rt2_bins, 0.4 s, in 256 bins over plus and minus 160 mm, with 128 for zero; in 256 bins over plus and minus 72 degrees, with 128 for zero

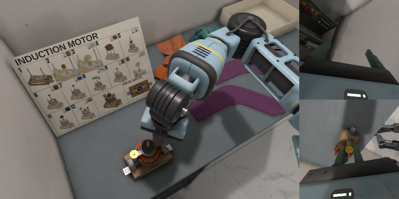R 409 -288 949, 1 1 -100, -98 18 -1, 24. L 172 196 652, 63 -16 -76, 18 98 -6, 110. Base. Camera 411 -63 1507, 8 -54 -84, -99 -15 0

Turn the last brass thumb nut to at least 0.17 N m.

0 128 128 128 128 128 144 166 128 128 128 128 128 128 0 128 128 128
